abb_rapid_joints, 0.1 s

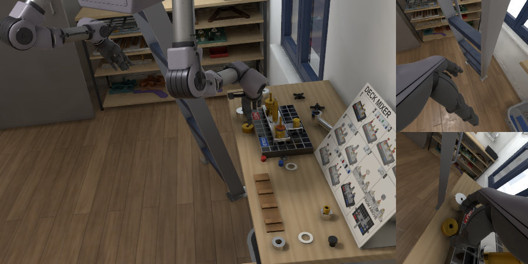R joints -30 13 107 38 -47 -47, 264 -269 66, 1 -1 -100, 80 61 0, 65, tips 14 7 124, 24 87 125, 5 87 125, -11 40 66, -27 38 59. L joints -61 5 139 3 -49 58, 158 250 219, 9 -53 -84, -70 -63 33, 96, tips 15 12 123, 26 -105 124, 5 -106 125, -16 -106 122, -40 -102 103. Torso joints 734. Base. Camera -828 -941 867, 63 54 -56, 60 -80 -10
T_ROB_R: MoveAbsJ [-29.9,12.7,106.6,37.7,-47.1,-46.9], vmax, fine, tool0;
T_ROB_R: g_MoveTo 65.2;
T_ROB_R: Set_thumb [14.5,6.6,124.1];
T_ROB_R: Set_index [24.1,86.6,125.3];
T_ROB_R: Set_middle [5.0,86.8,125.5];
T_ROB_R: Set_ring [-11.3,39.8,65.7];
T_ROB_R: Set_little [-27.1,37.8,59.4];
T_ROB_L: MoveAbsJ [-60.5,4.7,139.4,3.4,-49.0,58.3], vmax, fine, tool0;
T_ROB_L: g_MoveTo 96.0;
T_ROB_L: Set_thumb [15.0,12.0,123.1];
T_ROB_L: Set_index [25.9,-105.4,124.4];
T_ROB_L: Set_middle [5.0,-106.2,125.3];
T_ROB_L: Set_ring [-16.1,-106.3,121.7];
T_ROB_L: Set_little [-39.7,-102.0,103.2];
Set_torso [733.7];
Set_base [0.0,0.0,0.0];

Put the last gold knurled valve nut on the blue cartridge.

T_ROB_R: MoveAbsJ [-28.5,12.3,101.9,40.9,-45.8,-51.9], vmax, fine, tool0;
T_ROB_R: Set_thumb [14.9,6.1,124.0];
T_ROB_R: Set_index [24.2,87.1,125.3];
T_ROB_R: Set_ring [-11.4,39.7,65.6];
T_ROB_R: Set_little [-27.3,37.7,58.9];
Set_base [0.0,-0.1,0.0];
